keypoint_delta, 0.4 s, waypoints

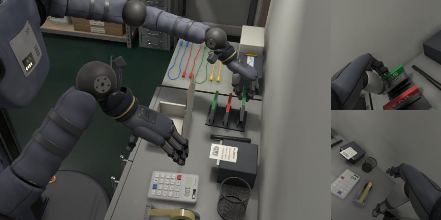R -19 586 514, 0 100 0, 99 0 -10, 96, tips 15 -12 123, 21 106 124, 4 106 125, -13 107 122, -28 104 102. L 273 770 917, 9 98 -20, -91 16 37, 6, tips 16 -35 124, 21 -57 125, 4 -55 125, -13 -51 122, -28 -52 109. Camera 883, 0 67 74, 100 0 0

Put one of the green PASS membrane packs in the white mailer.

R500500500 L501441500505499499494501503t499490497i500505498m500502500r500502499l500500500
